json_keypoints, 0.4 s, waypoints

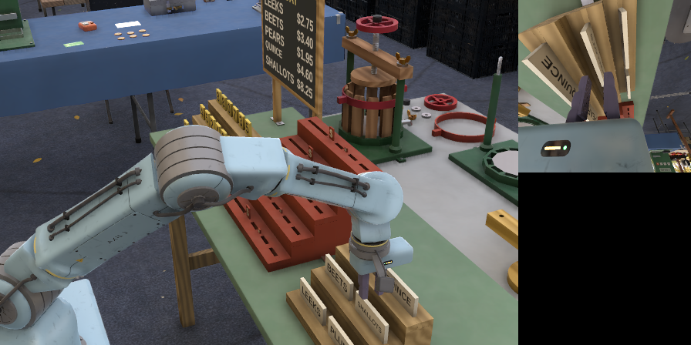R 620 -184 154, 0 -1 -100, -100 5 0, 20. Base. Camera 108 -941 893, 33 81 -48, 92 -40 -3
{"arm": {"points": [620.2, -183.2, 274.2, 639.8, -184.9, 154.1, 599.8, -182.8, 154.2]}, "base": [0.0, 0.0, 0.000]}

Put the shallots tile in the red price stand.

{"arm": {"points": [632.4, -181.6, 226.7, 652.3, -183.1, 106.7, 612.3, -181.6, 106.8]}}
